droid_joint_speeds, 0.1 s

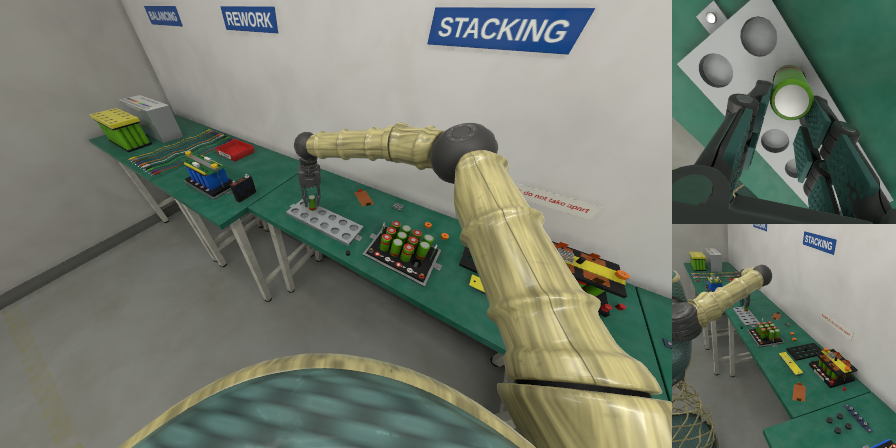R joints 102 -3 66 65 -68 -73 49, 827 231 76, 0 1 -100, 24 -97 -1, 31. Torso joints 593. Camera 131 13 645, 70 12 -70, 17 -99 0

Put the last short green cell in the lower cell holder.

[0.15, 0.07, 0.02, 0.13, 0.08, -0.05, 0.02, 0.81, -0.001]
